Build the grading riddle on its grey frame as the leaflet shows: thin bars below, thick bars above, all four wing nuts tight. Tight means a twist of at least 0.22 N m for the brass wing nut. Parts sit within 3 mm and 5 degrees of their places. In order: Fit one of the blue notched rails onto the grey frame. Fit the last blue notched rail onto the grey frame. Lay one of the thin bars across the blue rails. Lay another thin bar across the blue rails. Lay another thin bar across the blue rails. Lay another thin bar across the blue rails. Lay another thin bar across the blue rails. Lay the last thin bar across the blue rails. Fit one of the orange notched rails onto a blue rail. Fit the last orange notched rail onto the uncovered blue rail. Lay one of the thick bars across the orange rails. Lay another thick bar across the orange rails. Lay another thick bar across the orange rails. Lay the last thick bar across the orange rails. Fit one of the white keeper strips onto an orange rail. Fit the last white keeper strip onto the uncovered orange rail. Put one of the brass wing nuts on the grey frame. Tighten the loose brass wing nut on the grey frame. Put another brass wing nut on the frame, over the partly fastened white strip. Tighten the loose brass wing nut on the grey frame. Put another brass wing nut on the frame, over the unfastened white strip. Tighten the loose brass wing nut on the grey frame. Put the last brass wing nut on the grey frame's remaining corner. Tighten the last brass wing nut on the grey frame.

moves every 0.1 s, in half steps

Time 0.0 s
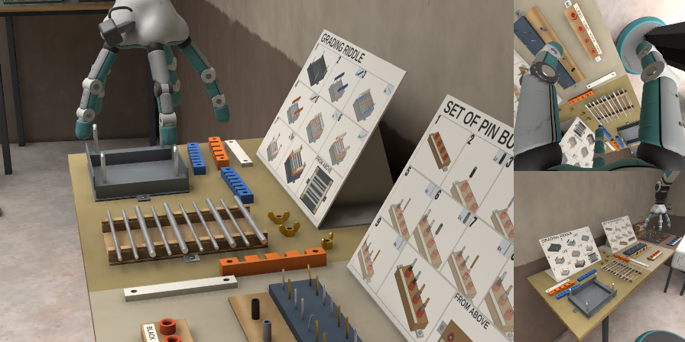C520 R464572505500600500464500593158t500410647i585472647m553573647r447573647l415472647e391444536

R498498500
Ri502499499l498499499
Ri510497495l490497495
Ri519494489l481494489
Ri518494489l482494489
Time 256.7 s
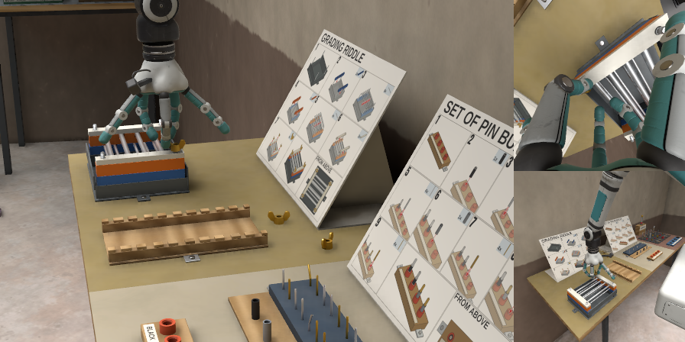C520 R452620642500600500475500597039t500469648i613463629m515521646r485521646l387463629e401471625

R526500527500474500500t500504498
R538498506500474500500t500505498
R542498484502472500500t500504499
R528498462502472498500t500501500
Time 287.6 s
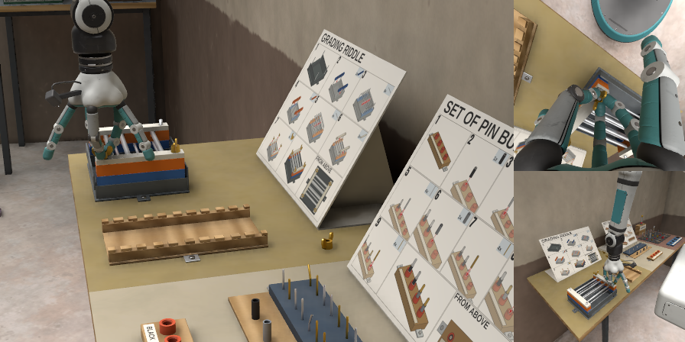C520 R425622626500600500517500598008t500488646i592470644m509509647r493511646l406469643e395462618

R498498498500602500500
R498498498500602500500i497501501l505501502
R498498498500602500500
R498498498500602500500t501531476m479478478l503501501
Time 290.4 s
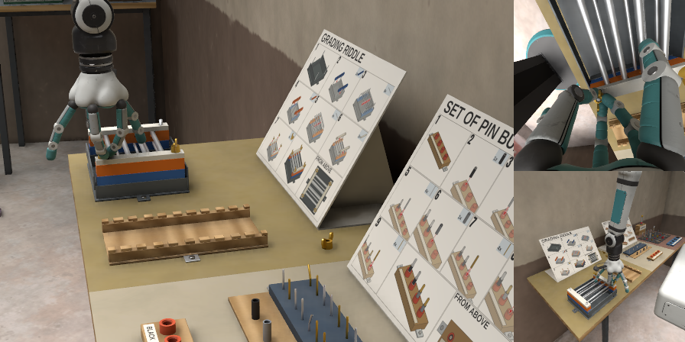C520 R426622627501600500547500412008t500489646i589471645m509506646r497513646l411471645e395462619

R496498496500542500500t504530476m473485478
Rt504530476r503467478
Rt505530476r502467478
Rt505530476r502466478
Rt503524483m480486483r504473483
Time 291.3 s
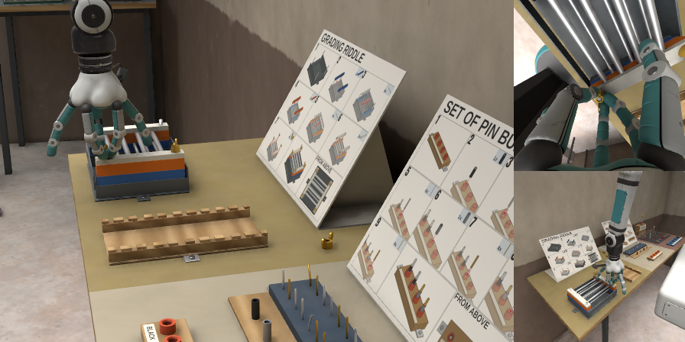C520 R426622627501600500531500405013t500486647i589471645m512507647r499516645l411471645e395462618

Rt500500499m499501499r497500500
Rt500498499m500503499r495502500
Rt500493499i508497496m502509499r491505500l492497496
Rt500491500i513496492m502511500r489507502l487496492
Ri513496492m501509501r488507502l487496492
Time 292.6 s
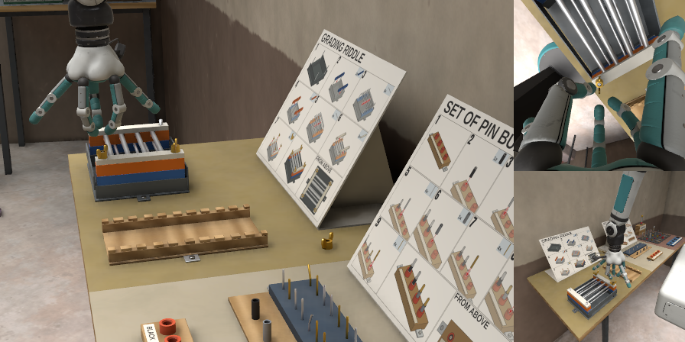C520 R425609626501600500530500405029t500478646i610464632m513518646r487518647l388464630e384453616

R500478498
Ri504499496
R498496498i503499497
Ri503499497
Ri503499497
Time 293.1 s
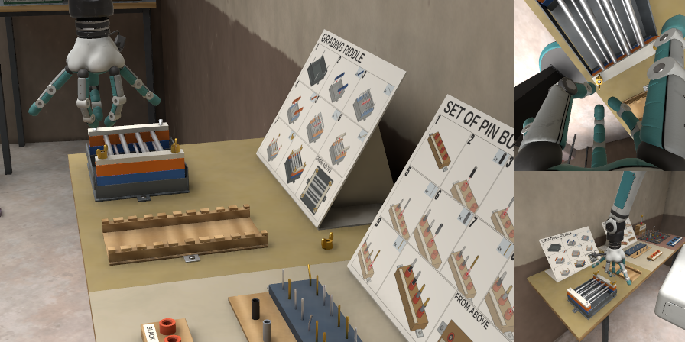C520 R425606627500600500530500405028t500478646i611464631m513518646r487518646l388464629e382452615

R498498498
B503492500
B508479500
B514465500
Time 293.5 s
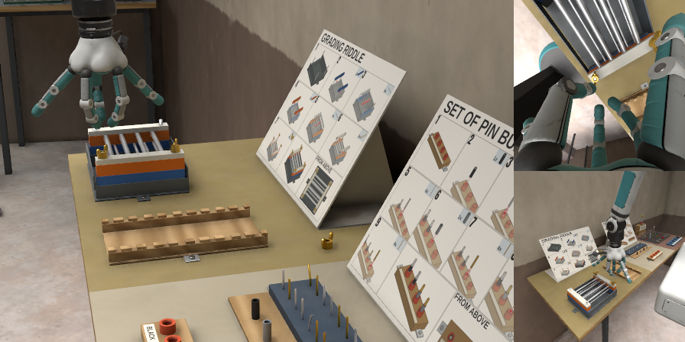C520 R429606623501600499530499405028t500478646i611464630m513518646r487518646l388464629e385452612

B518454499
B521447499
B521445499
B520449500
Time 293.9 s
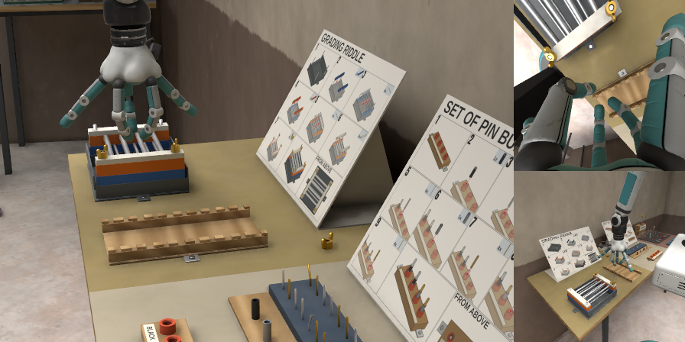C520 R446606604500600500530500405028t500478646i611464630m513518646r487518646l388464629e400452595

B517457500
B513468500
B507482499
hold
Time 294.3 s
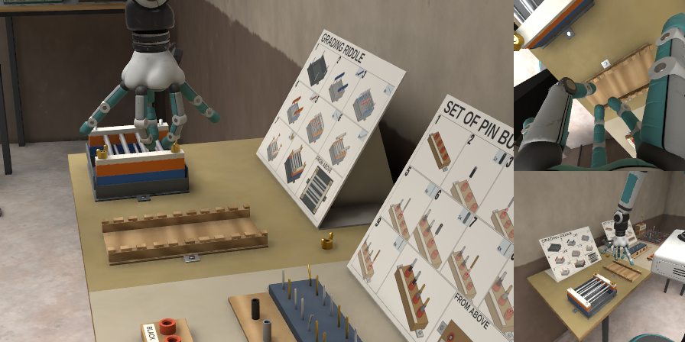C520 R455606594500600500530500405028t500478646i611464630m513518646r487518646l388464629e411452584

hold
hold
hold
hold
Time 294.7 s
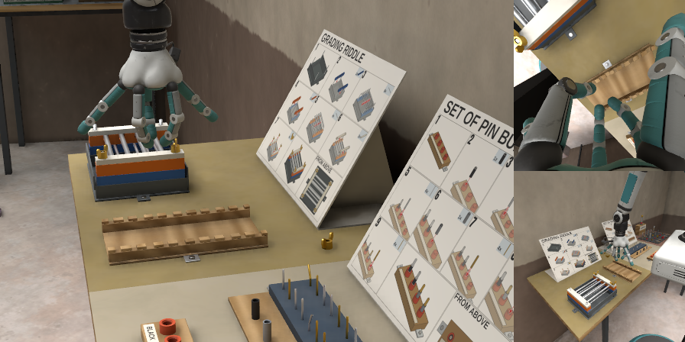C520 R454606595500600500530500405028t500478646i611464630m513518646r487518646l388464629e411452584

hold
hold
hold
R504500496500490500500
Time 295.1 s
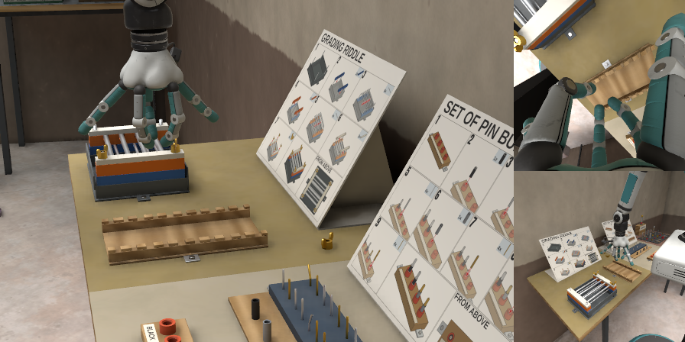C520 R454606595500600500531500405028t500478646i611464630m513518646r487518646l388464629e411452584

R513504493500478500500
R525506488500462500500
R533508485500448500500
R540512481500434500500
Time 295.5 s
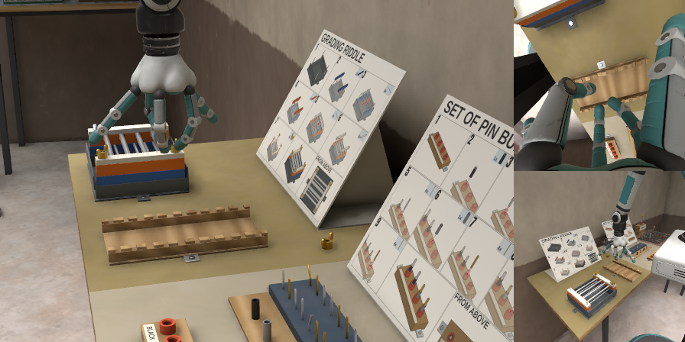C520 R460608593500600500559500419028t500478646i611464630m513518646r487518646l388464629e414454583

R546512478500426500500
R548512478500424500500
R548512478500424500500
R548512478500422498500
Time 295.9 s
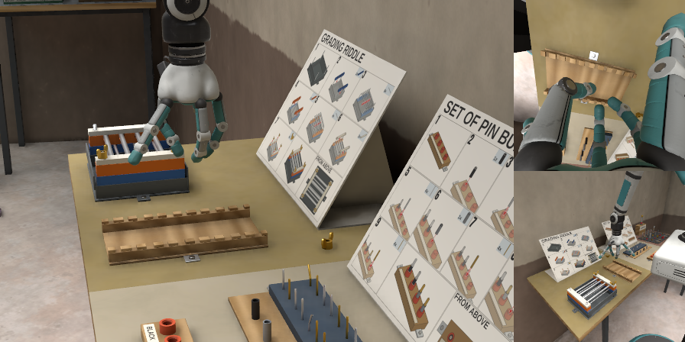C520 R471611589500600500593500463028t500478646i611464630m513518646r487518646l387464629e421459581

R548512478500422498500
R548514480500424500500
R548514480500424500500
R546512478500422500500
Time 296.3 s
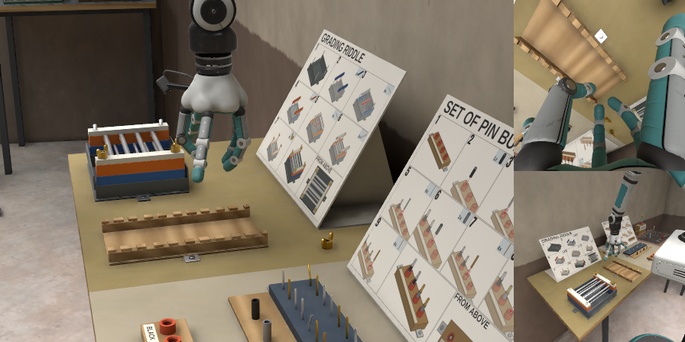C520 R481614585500600500598500519028t500478646i611464630m513518646r487518646l387464629e427464579

R546512478500422498500
R548512478500422498500
R548512480498424498500
R548512480498424500500
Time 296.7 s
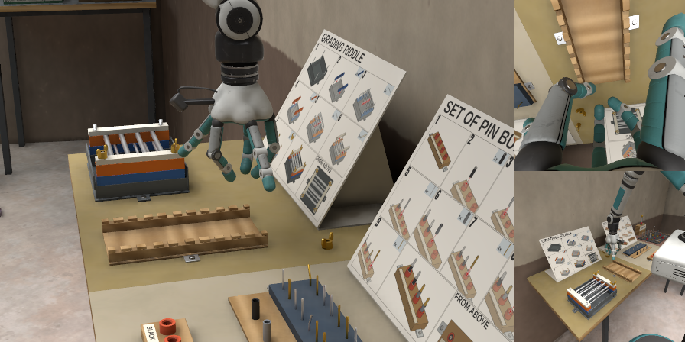C520 R492617580500600500572500569028t500478646i611464630m513518646r487518646l387464629e433470577

R546514480500422500500
R548514480500422500500
R548512480500424498500
R548512480500424498500
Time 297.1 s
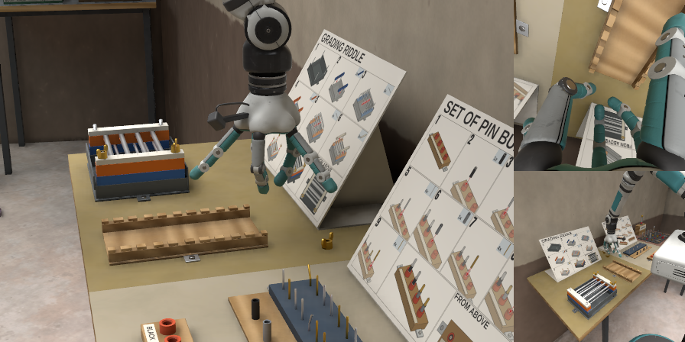C520 R502620576500600500524500597028t500478646i611464630m513518646r487518646l387464629e438477574

R546512478500424498500
R546512480500422500500
R548512480498422500500
R548512480498424498500
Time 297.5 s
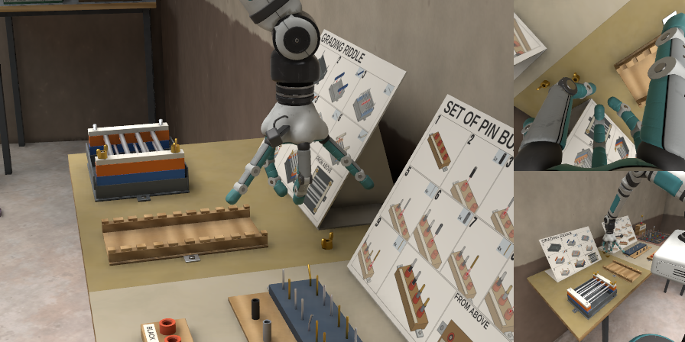C520 R513623572500600500467500594028t500478646i611464630m513518646r487518646l387464629e443485572

R548512480500424498500
R544512480500428500500
R540514481500434500500
R531520487500446498500
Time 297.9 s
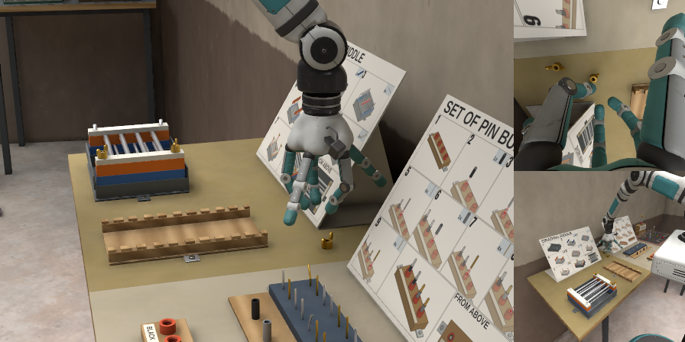C520 R522627568500600500425500566028t500478646i611464630m513518646r487518646l387464629e447494570

R523528490500460498500
R510528495500480498500
R502522498500494498500
hold
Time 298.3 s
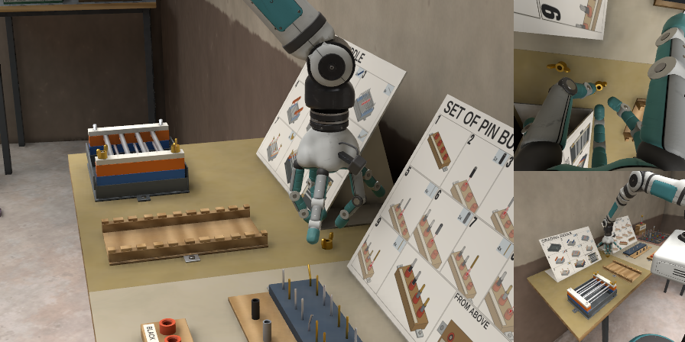C520 R525632567500600500417500555028t500478646i611464630m513518646r487518646l387464629e449501569

R498500500500500500500
R498498500
hold
hold
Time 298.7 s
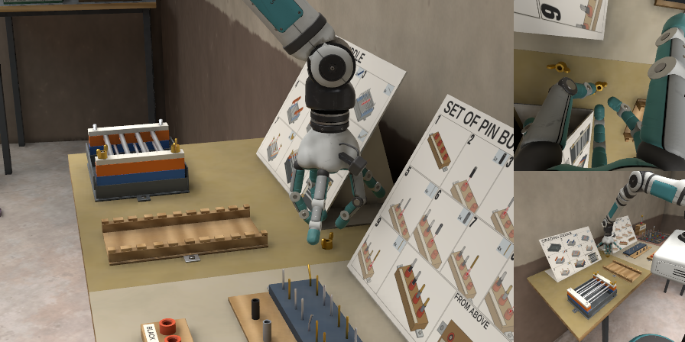C520 R525632567500600500417500555028t500478646i611464630m513518646r487518646l387464629e449501569

R498500500500506500500
R498504502500512500500
R498510502500514500500
R498516502500514498500
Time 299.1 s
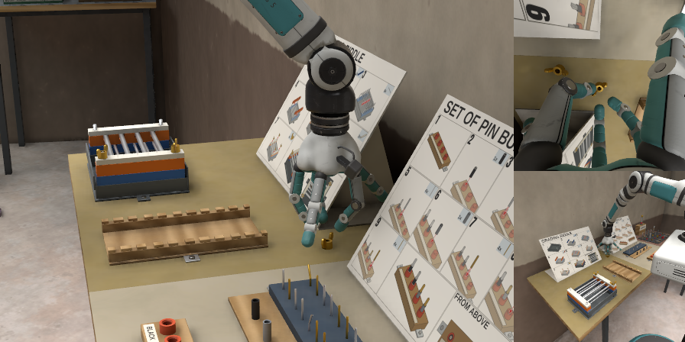C520 R525634568500600500422500562028t500478646i611464630m513518646r487518646l387464629e449502570

R498520502
R498520500500504500500
R498522500
R498522500
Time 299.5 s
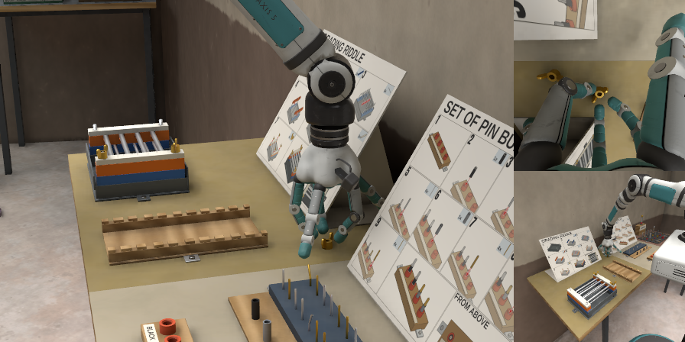C520 R525639568500600500423500564028t500478646i611464630m513518646r487518646l387464629e450506570

R498520500
R498514500
R498508500
hold
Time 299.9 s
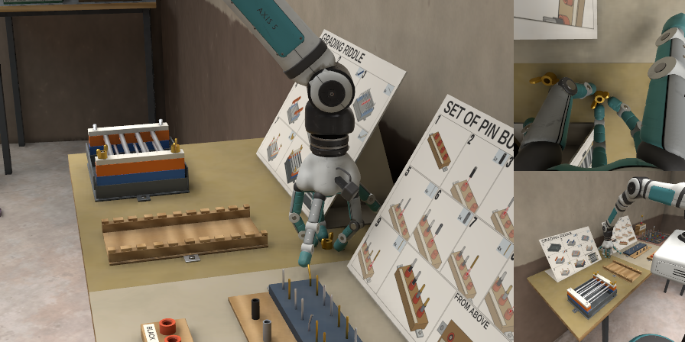C520 R525642568500600500423500564028t500478646i611464630m513518646r487518646l387464629e451509570

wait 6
Rt500503500i501500499m498497500r502497500
Rt500504500m497496500r503496500
Rt500504500
Rt500504500i502499498m497496500r503496500
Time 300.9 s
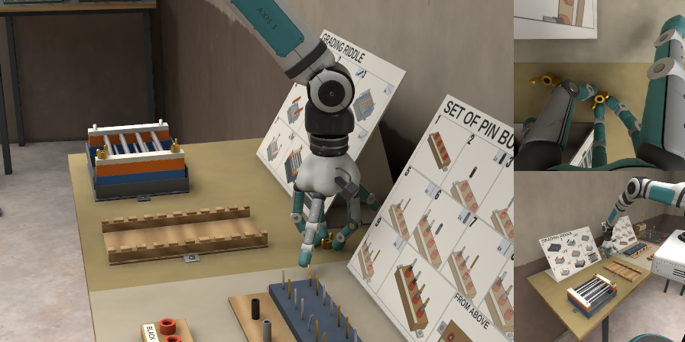C520 R525642568500600500423500564020t500482646i610464632m511515646r490514646l387464629e451509570

R498498500t500504500m497496500r503496500
Rt500504500m497496500r503496500
Rt500504500m497496500r503496500
Rt500501499m499499499r501499499
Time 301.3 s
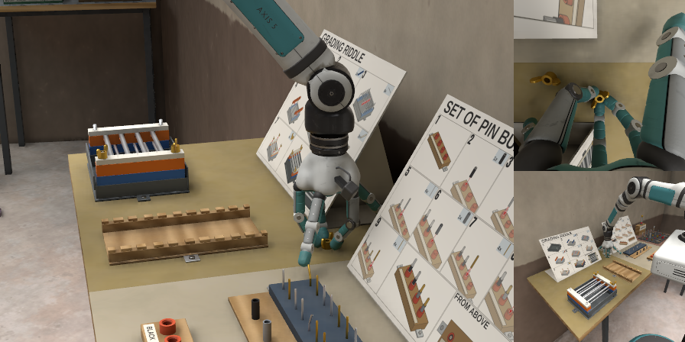C520 R525642568500600500423500564013t500485647i612464630m508512647r492511647l387464629e451509570

Rt500505497i500500499m497496497r503496497l502500501
R498500500t500509495i497501503m495493495r505494495l505502505
Rt500511494i494502505m494492495r505492495l506502505
Rt500510494i494502505l506502505
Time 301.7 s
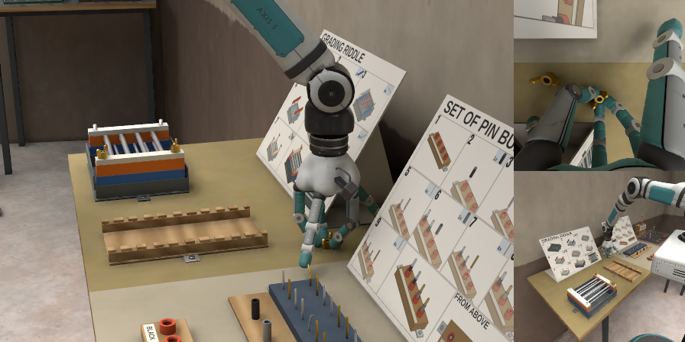C520 R525642568500600500423500564011t500486646i607465635m508511646r492511646l393465634e451509570

Ri494502505r505492495l508502506
Ri494502505l504501503
R498494500t500509495r506492495l501500501
R498486500
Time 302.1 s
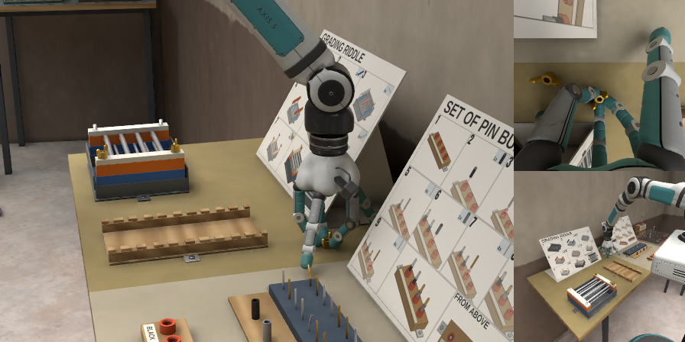C520 R525642568500600500423500564010t500486646i600467640m508511646r492511646l401468641e451508570

R498472500
R498458500
R498438500
R498416500
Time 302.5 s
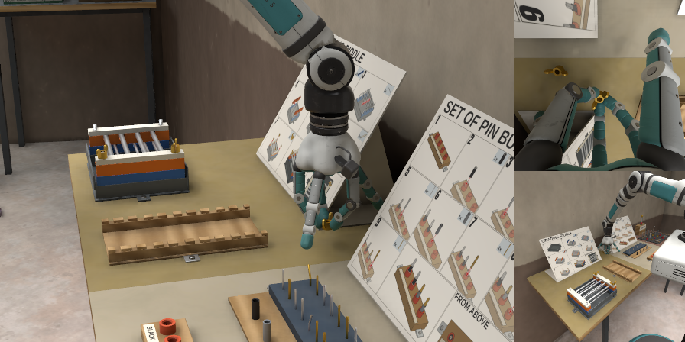C520 R525631568500600500423500564010t500486646i600467640m508511646r493511646l400467640e449502570

R498398500
R498390500
R489392507
R472398520
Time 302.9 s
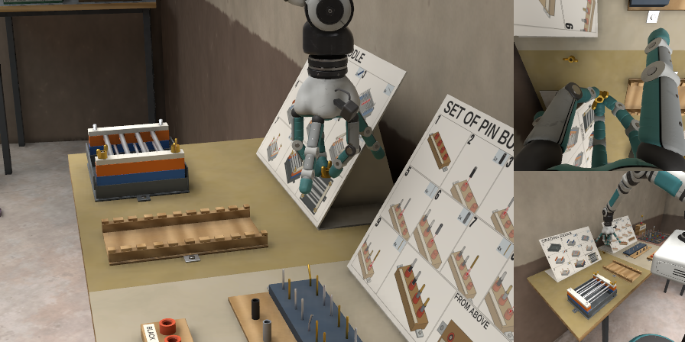C520 R523609569501600500423501564010t500486646i600467640m508511646r493511646l400467640e443486570

R452420540
R431452558
R417480569
R413494572
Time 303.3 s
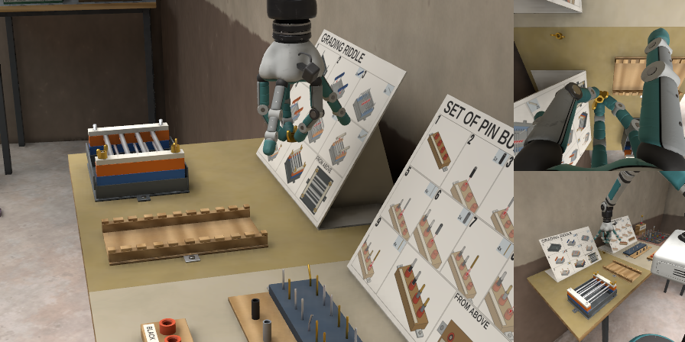C520 R509600581501600500423501564010t500486646i600467640m508511646r493511646l400467640e433471576

R413498572
R413500571m493493494l501500500
R415498571
R417498573
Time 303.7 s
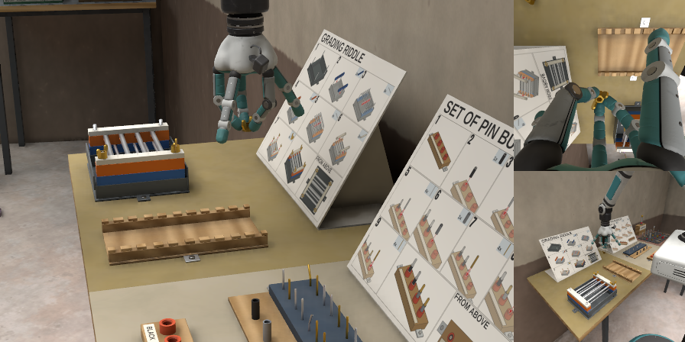C520 R491600597501600500423501564010t500486646i600467640m508511646r492511646l401467640e425462583

R421498577m494493495l504502502
R422500581l506502503
R426500584l506502503
R430498586l506502503
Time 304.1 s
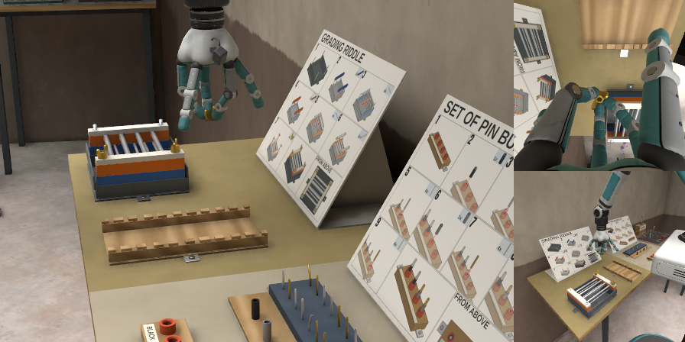C520 R475601615501600499423501564010t500486646i600467640m508511646r492511646l407470643e417458591

R434498588
R440498591
R445498593
R451498596
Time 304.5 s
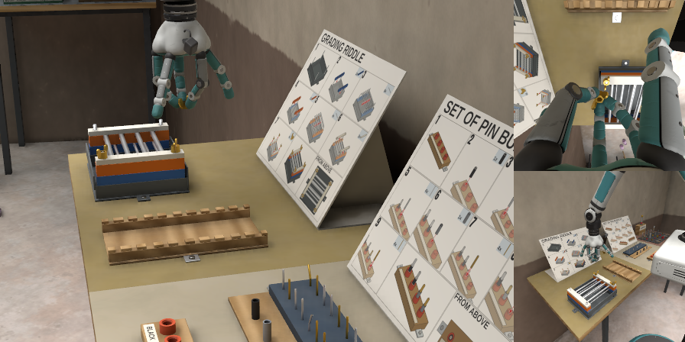C520 R462601635501600499423501564010t500486646i600467640m508511646r492511646l410471645e411457601

R457500601
R461500603
R463498601
R465498601
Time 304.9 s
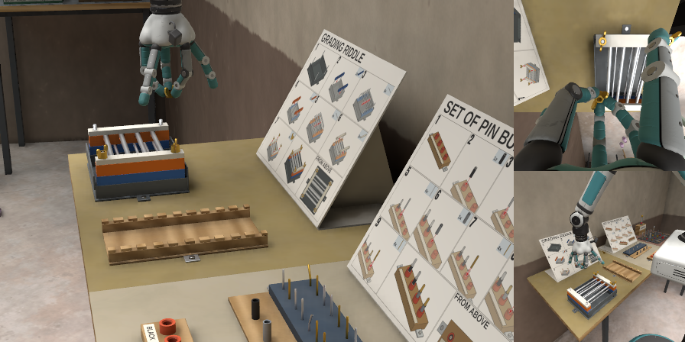C520 R455601655500600499423501564010t500486646i600467640m508511646r492511646l410471645e407459611

R465500603
R465504603
R470520588
R478546562
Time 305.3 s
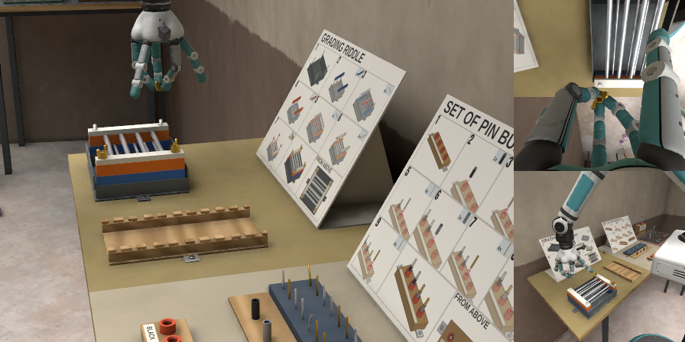C520 R448604678500600499423501564010t500486646i600467640m508511646r492511646l410471645e404465622

R487564533
R495562512
R500548500
R500532496
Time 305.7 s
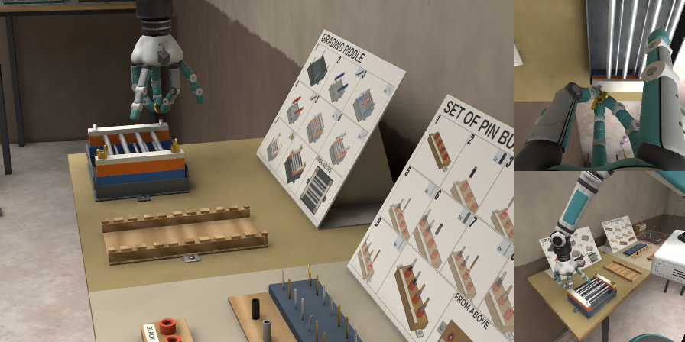C520 R447617681500600499423500564010t500486646i600467640m508511646r492511646l410471645e407474629

R498516496
hold
hold
R500498498
hold
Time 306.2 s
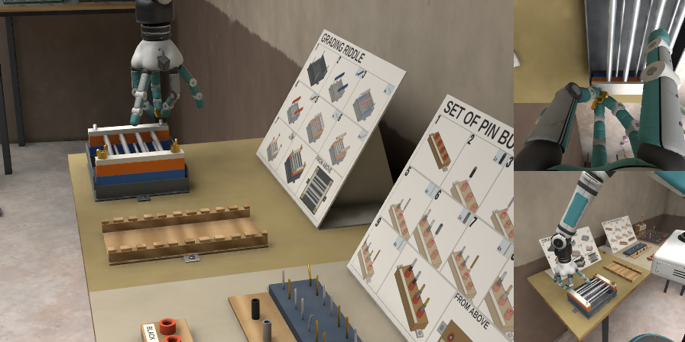C520 R447618681500600500423500564010t500486646i600467640m508511646r492511646l410471645e408476630

hold
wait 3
R498496496
hold
hold
